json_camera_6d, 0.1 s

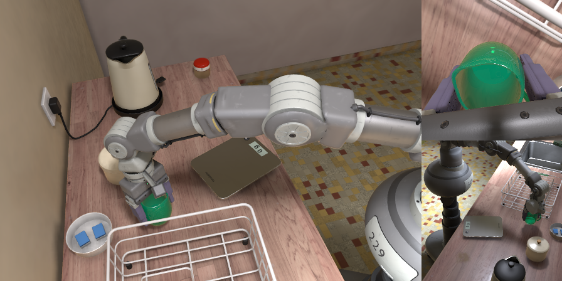R -134 165 834, 18 76 63, -66 56 -50, 75. Camera 774, -5 -69 -72
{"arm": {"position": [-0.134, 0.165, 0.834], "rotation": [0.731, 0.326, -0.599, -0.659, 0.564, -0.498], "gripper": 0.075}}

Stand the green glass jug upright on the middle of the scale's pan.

{"arm": {"position": [-0.129, 0.150, 0.825], "rotation": [0.731, 0.325, -0.600, -0.658, 0.565, -0.497], "gripper": 0.067}}
